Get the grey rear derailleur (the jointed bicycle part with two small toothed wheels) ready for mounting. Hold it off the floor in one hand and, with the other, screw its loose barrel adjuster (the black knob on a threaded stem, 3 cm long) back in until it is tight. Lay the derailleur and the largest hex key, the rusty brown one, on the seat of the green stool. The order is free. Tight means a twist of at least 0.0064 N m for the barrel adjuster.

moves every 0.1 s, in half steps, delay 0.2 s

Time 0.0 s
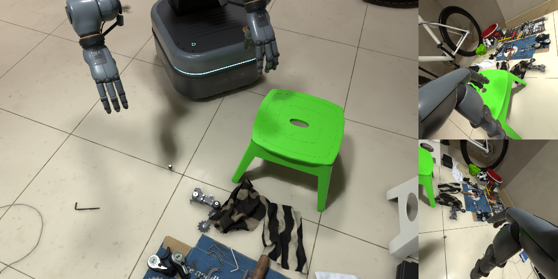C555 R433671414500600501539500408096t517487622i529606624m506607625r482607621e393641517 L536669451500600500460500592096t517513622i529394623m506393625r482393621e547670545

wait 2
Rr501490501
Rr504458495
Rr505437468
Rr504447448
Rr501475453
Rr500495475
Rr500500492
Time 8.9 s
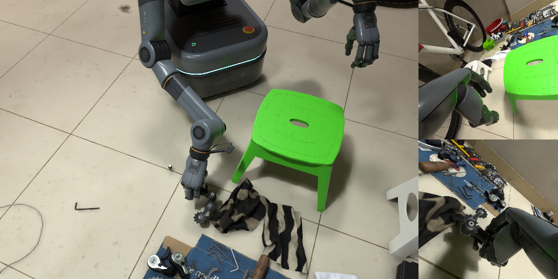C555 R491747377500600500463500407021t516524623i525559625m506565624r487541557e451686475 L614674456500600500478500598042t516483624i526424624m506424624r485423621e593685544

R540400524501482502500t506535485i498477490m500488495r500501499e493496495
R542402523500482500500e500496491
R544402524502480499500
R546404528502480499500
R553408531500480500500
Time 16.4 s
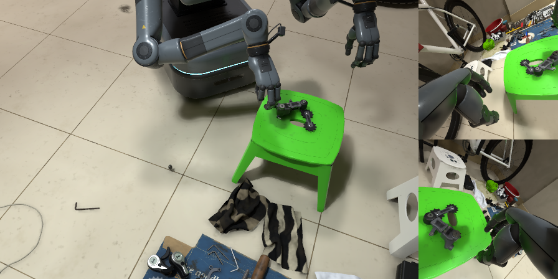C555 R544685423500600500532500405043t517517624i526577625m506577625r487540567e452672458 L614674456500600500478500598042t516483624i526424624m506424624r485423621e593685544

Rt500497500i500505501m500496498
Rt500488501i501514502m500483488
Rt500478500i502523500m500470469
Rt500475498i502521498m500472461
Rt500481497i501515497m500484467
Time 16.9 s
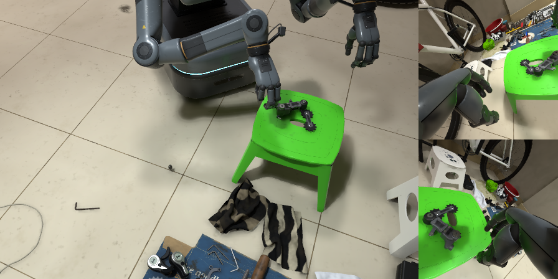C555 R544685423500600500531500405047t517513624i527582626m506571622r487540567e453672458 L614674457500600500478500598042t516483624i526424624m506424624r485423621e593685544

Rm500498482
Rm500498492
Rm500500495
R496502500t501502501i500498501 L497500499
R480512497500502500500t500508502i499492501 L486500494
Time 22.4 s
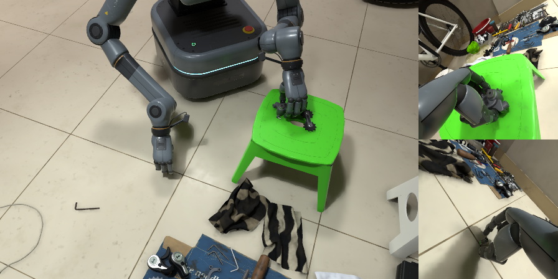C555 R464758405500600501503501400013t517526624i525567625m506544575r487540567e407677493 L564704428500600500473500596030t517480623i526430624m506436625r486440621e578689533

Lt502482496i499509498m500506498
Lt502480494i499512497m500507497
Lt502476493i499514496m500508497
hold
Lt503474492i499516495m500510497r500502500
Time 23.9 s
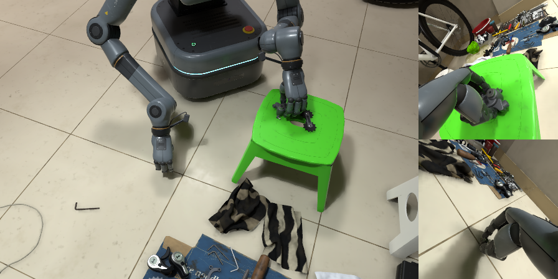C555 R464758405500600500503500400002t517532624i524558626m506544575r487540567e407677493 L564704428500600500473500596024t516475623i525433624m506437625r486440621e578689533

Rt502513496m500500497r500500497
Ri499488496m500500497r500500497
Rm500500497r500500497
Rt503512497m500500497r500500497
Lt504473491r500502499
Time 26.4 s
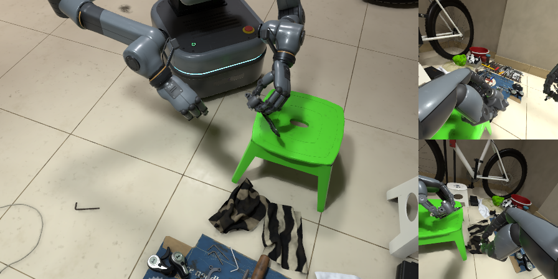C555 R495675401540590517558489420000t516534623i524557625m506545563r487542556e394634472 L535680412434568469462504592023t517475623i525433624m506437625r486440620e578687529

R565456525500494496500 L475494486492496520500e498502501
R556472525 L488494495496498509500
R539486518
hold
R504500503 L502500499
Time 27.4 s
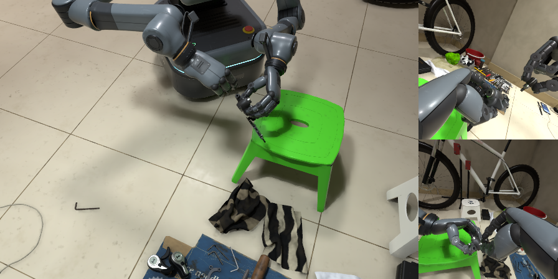C555 R513658406545586522565485426001t517533623i524557625m506545563r486543556e401636464 L527678407423551462458504591023t517475623i525433624m506437625r486440620e578688529

R515530508499502494500
R515528508
R510520506
R504512503t502512496
R504506503 Lm500514494r500502500
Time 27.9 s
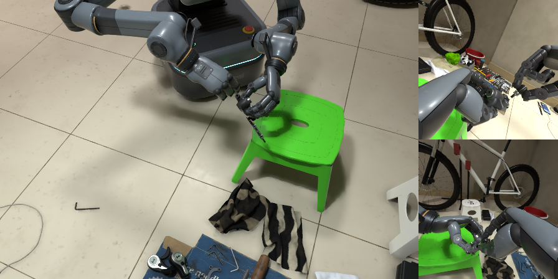C555 R516664408547585522564483425001t518533623i524557625m506545563r486543556e402640464 L527678407423551462458504591023t517475623i525433624m506437625r486440620e578688529

R503504501
hold
R500502500
R501502502504506503500
R501500502509518504500
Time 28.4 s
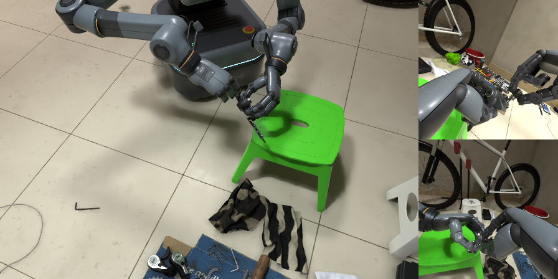C555 R516666408547585522564483425001t517533623i524557625m506545563r486543556e402641464 L527678407423551462458504591023t517475623i525433624m506437625r486440621e578688529

R501500502513528507500
R500500500515530508500
R500500500515530508500
R501500502515530508500
R501500502514530509500
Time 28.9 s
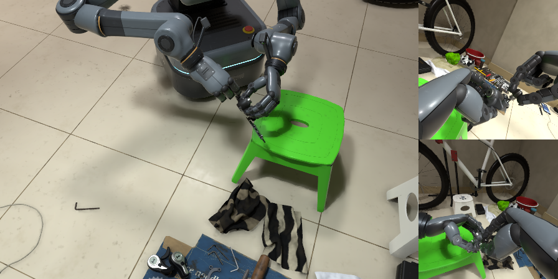C555 R516666408547586521551493414001t517533623i524557625m506545563r486543556e403641464 L527678407423551462458504591023t517475623i525433624m506437625r486439621e578688529

R501500502514530509500
R501500502515530508500
R501500502515530508500
R498502501511524508500
R500500500
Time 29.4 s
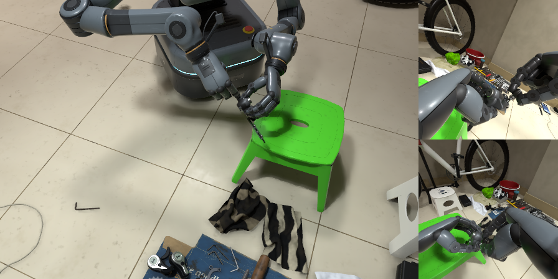C555 R516666409546586520525509403001t517533623i524557625m506545563r486543556e406642460 L527678407423551462458504591023t517475623i525433624m506437625r486439621e578688529

hold
R500500500500500500500
hold
Rt501506499i499494498
Rt500499500i500499500
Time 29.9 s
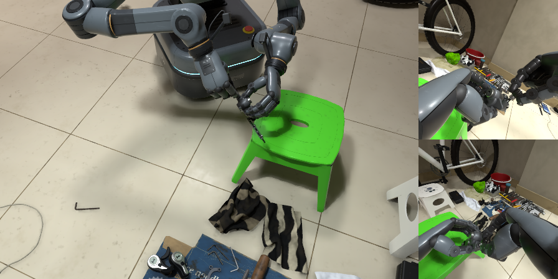C555 R516666409545587519514514402001t517533623i524557625m506545563r486543556e408642459 L527678407423551462458504591023t517475623i525433624m506437625r486439621e578688529

Ri500501500
Rt500499500i500502500
Rt500499500i500503500
Rt500498500i500503500
Rt501496500i501504500
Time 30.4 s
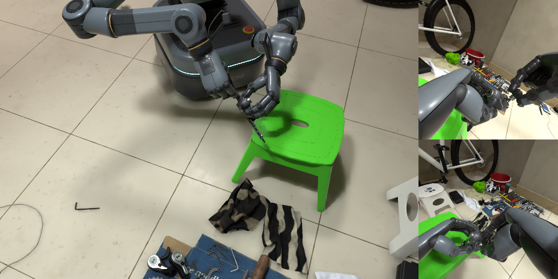C555 R516666409545587519514514402004t517531624i524558625m506545563r486543556e408642459 L527678407423551462458504591023t517475623i525433624m506437625r486439621e578688529

hold
Rt500499500i500503500m500499504r500499503
Ri500502500m500500506r500498506
R503494510503498501500i500502500m500500506r500497507
R510484527506496503500m500500506r500499506
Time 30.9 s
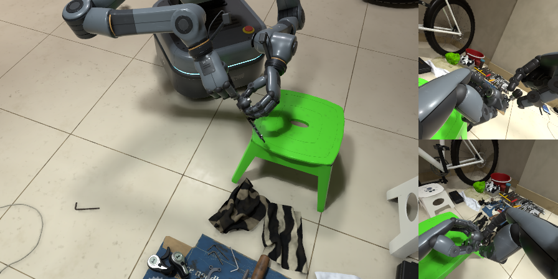C555 R516666409545587519514514402010t517527624i525562625m506545563r486543556e408642459 L527678407423551462458504591023t517475623i525433624m506437625r486439621e578688529

R507484526507496505500m500500505r500500504
R498498501m500500504r500500503
R488508486
R482514487
R478512496
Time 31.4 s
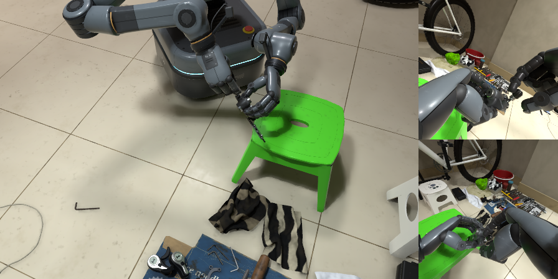C555 R517664412543587523516518403010t517528624i525565625m506544573r487541565e409640457 L527678407423551462458504591023t517475623i525433624m506437625r486439621e578688529

R475510509i500499500
R486508494
R508506460
R520502456m500500501
R517494489
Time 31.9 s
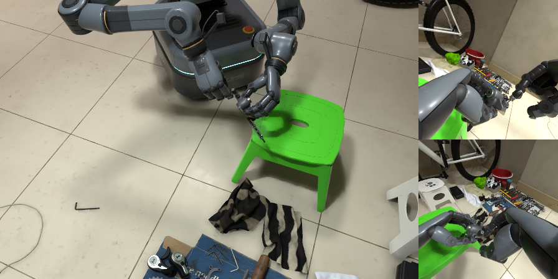C555 R512667410543587523516518403010t517528624i525565625m506544574r487540566e405640461 L527678407423551462458504591023t517475623i525433624m506437625r486439621e578688529

R515488510500500500500
R521486514
R523488506
R526488493t502501500 Li498523491m500514493r500504499
R514490504t502503500
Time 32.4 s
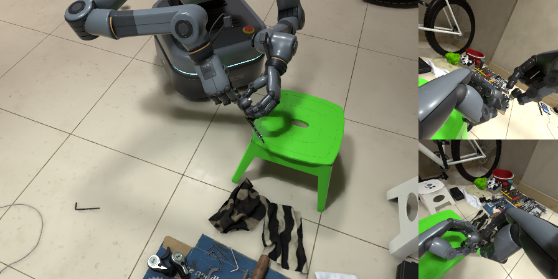C555 R517666407543587524516519403011t515527624i525564625m506544575r487540566e411642456 L527678407423551462458504591023t517474623i525433624m506437625r486439621e578688529

R493492542 Lr500502500
R480498544 Lr500501500
R484504513
R485512488 Lr499500500
R480512488t500499500
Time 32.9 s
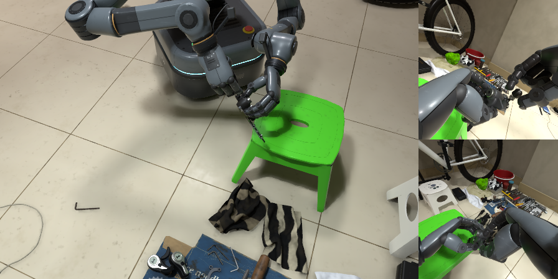C555 R518664412543587524516519403009t517529624i525564625m506544575r487540566e410641457 L527678407423551462458504591023t517475623i525433624m506437625r486440622e578688529

R478512496
R475510509 Lr500503499
R486508494
R508506460
R520504456
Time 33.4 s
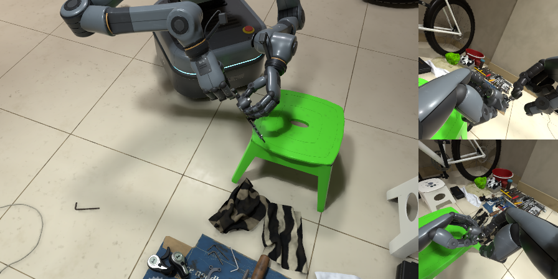C555 R512667411543587524516519403010t517528624i525565625m506544575r487540566e406641460 L527678407423551462458504591023t516475623i525434624m506437625r486439622e578688529

R518494486
R515486512
R519484515
R523486506
R526490493t501502500
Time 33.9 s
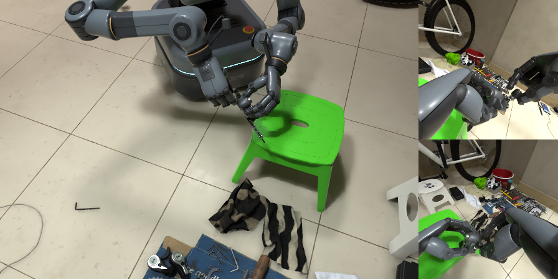C555 R515667405543587524516519403010t517528624i525564625m506544575r487540566e410642457 L527678407423551462458504591023t517475623i525434624m506437625r486439622e578688529

R514492506 Lr500501500
R492492540t500504499e478490514
R480496544t500502499e466486522
R484504513t500500499e480490513
R485512490t500499500e490498507
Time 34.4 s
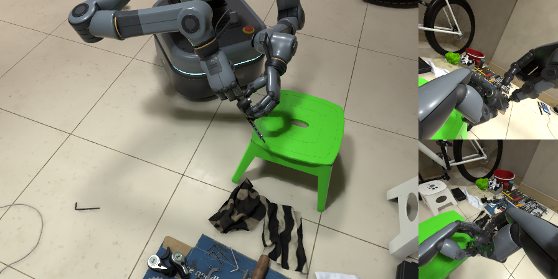C555 R519664410543587524516519403010t517528624i525564625m506544575r487540566e412642456 L527678407423551462458504591023t517475623i525434624m506437625r486440622e578687529

R482514487
R478512496
R475510509
R486508494
R507506458
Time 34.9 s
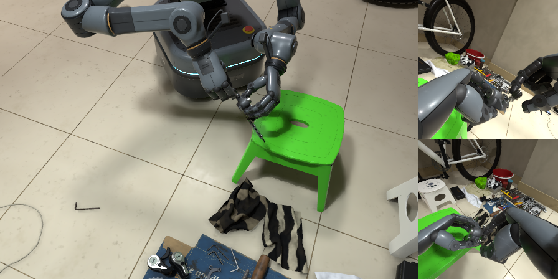C555 R514666410543587524516519403010t517528623i525565625m506544575r487540566e407640459 L527678407423551462458504591023t517475623i525434624m506437625r486439622e578688529

R520502456
R517494489
R515488512
R521486514
R522488504
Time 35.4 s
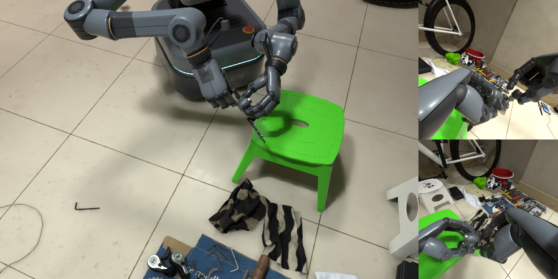C555 R515667405542587524516519403010t517528623i525564625m506544575r487540566e410642457 L527678407423551462458504591023t517475623i525434624m506437625r486439622e578688529

R523488492 Lr500501500
R514490506t502503500
R495492541t501504500
R480498544t500502500 Lr500499500
R481504512
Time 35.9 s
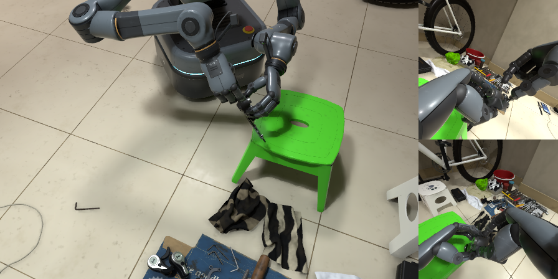C555 R520664406543587524516519403012t517526624i525564625m506544575r487540566e414642454 L527678407423551462458504591023t517475623i525433624m506437624r486440622e578688529

R485512488t500499500
R482512487t500499500 Lm500513494r500503499
R478512496
R475510509
R488508495
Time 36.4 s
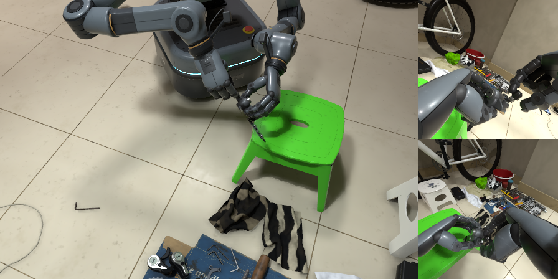C555 R515666410543587524516519403009t517528624i525565625m506544575r487540566e408641458 L527678407423551462458504591023t516475623i525434624m506437625r486438622e578688529

R508506460
R520502456
R517494489
R515488512
R519486515
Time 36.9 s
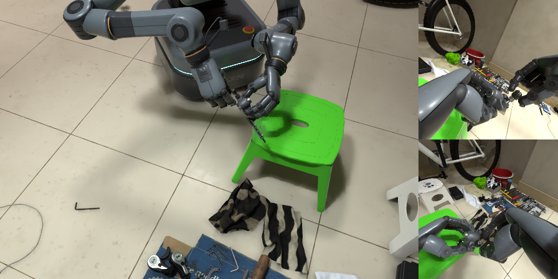C555 R514668405543587525516519403010t517528624i525564625m506544575r487540566e410642458 L527678407423551462458504591023t516475623i525434624m506437625r486439622e578688529

R522486504
R525488491
R521492489t502503499
Rt501504499
Rt500503499
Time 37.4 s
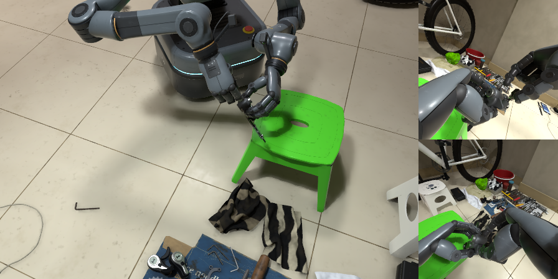C555 R520665406543587524516519403012t517525624i525564625m506544575r487540566e414643455 L527678407423551462458504591023t517475623i525433624m506437625r486440622e578687529

Rt500501500
Rt499500500
R493498517
R484496547e467486519
R480498547
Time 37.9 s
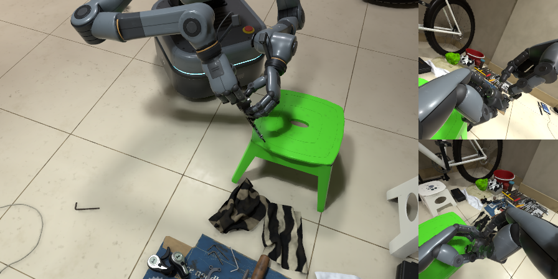C555 R521664406543587524516519403009t517529623i525564625m506544575r487540566e415643454 L527678407423551462458504591023t517475623i525433624m506437625r486440622e578688529

R483504511
R485510488
R482512487
R478512496
R475510509
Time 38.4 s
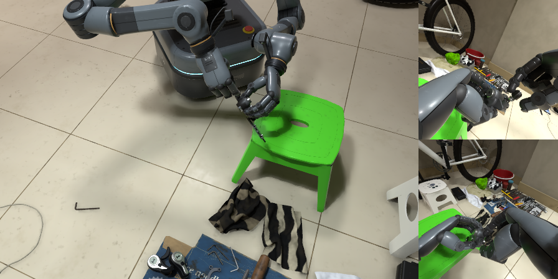C555 R517665412543587524516519403009t517528623i525565625m506544575r487540566e409641458 L527678407423551462458504591023t517475623i525434624m506437625r486439622e578688529

R488508495
R508506460
R519502454
R516494487
R515488512
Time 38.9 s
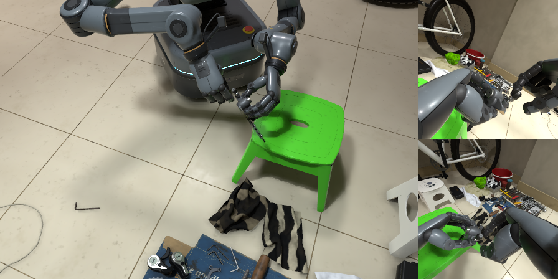C555 R513668407543587524516519403009t517528623i525564625m506544575r487540566e408641459 L527678407423551462458504591023t517475623i525433624m506437625r486439622e578688529

R519486515
R523488506
R526488493t502501501
R514490506t503502500
R492492540t502504500
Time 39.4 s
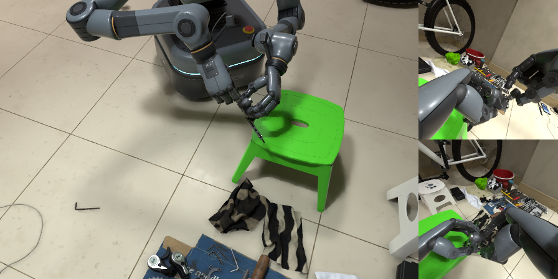C555 R518666407542587524516519403012t515526624i525564625m506544575r487540566e412642456 L528678407423551462458504591023t517474623i525433624m506437625r486439622e578688529

R480496544t501502500
R484504513
R485512488t499500500
R482514487
R478512496
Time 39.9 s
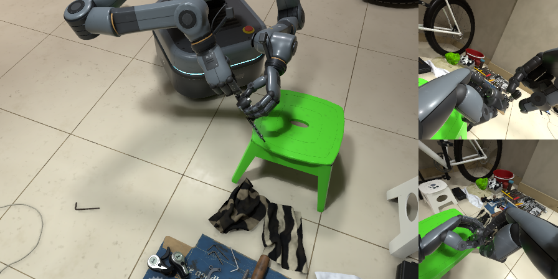C555 R517664413543587524516519403009t518529624i525564625m506544575r487540566e410642457 L527678407423551462458504591023t517475623i525433624m506437625r486439622e578688529

R474510507
R487508493
R508506460
R520502456
R517494489
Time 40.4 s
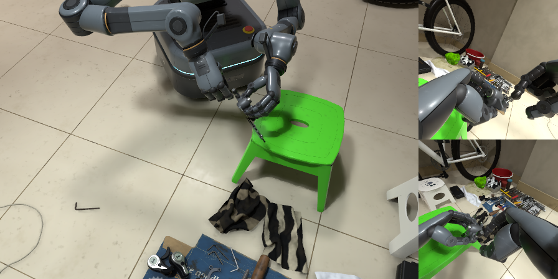C555 R512668410543587524516519403009t517529624i525565625m506544575r487540566e406641460 L527678407423551462458504591023t517475623i525433624m506437625r486439622e578688529

R515488512
R519486515
R523486506t501499500
R526488493
R514490504t503502499
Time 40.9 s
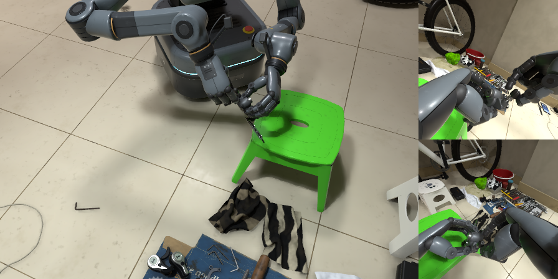C555 R517666407543587524516519403010t515527624i525564625m506544575r487540566e411643456 L527678407423551462458504591023t517474623i525433624m506437625r486439622e578688529

R492492540t502504499e478490514
R481496546t501502499e466486522
R484506513t499500500
R485512488
R482512487
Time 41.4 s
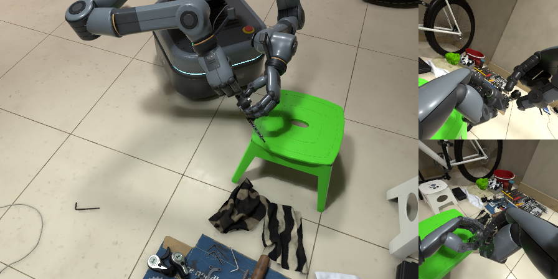C555 R518664412543587524516519403009t518528623i525564625m506544575r487540566e410641457 L527678407423551462458504591023t517475623i525433624m506437625r486439622e578687529

R478512496 Lr500503499
R474512507
R487508493
R508506460
R520502456
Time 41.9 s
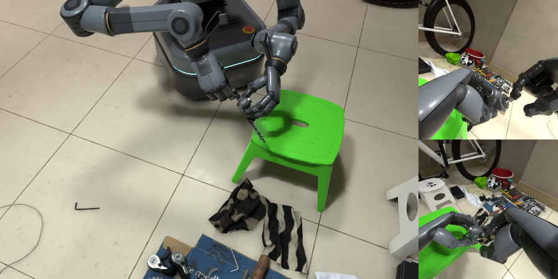C555 R513667411543587524516519403010t517528623i525565625m506544575r487540566e406641460 L527678407423551462458504591023t517475623i525433624m506437625r486439622e578687529

R517494489
R514488513
R519486515
R525486505
R525488491t502502500
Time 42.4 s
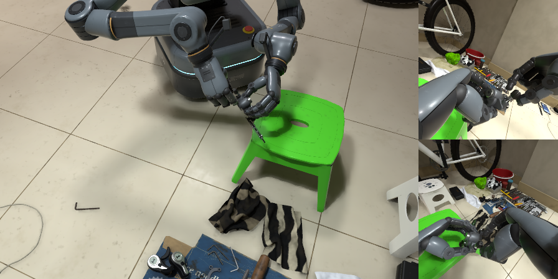C555 R516667406542587524516519403010t516528623i525564625m506544575r487540566e410642457 L527678407423551462458504591023t517475623i525433624m506437625r486439622e578687529

R514490504
R492494540
R481496546
R482504514
R485512488
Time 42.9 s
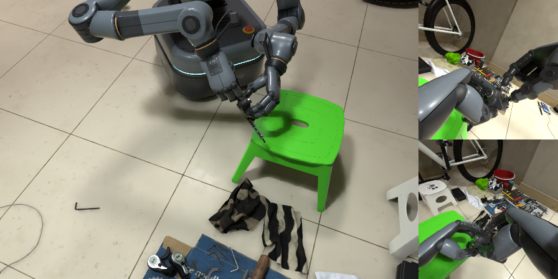C555 R519664410543587524516519403010t517528624i525564625m506544575r487540566e412642456 L527678407423551462458504591023t517475623i525433624m506437625r486440621e578687529

R482514487
R478512498
R475510509
R486508494
R507506458
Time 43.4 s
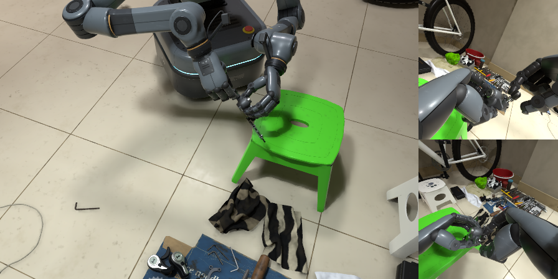C555 R514667411543587524516519403010t517528624i525565625m506544575r487540566e407642459 L527678407423551462458504591023t517475623i525433624m506437625r486440622e578687529

R520502456
R519494488
R515486512
R519486515e507496492
R523486506t500499500e515496485
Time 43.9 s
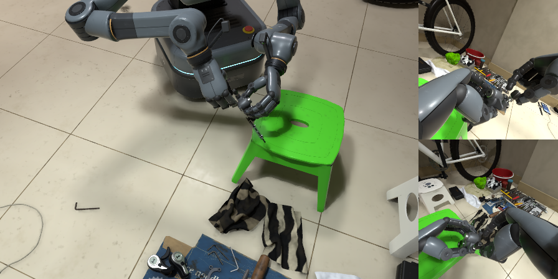C555 R515668405543587524516519403009t517528624i525564625m506544575r487540566e410643457 L527678407423551462458504591023t517475623i525433624m506437625r486440621e578687529

R525488491e522498482
R514490504t501502500
R493494542t501503500
R481498546t500502500
R483504511
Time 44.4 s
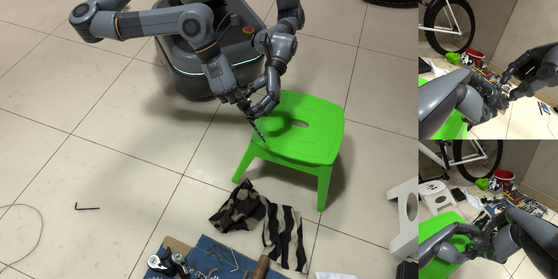C555 R520665407543587524516519403011t517526624i525564625m506544575r487540566e414642454 L527678407423551462458504591023t517475623i525433624m506437624r486440621e578688529

R485510488
R482514487
R478512496
R475510509
R481506512
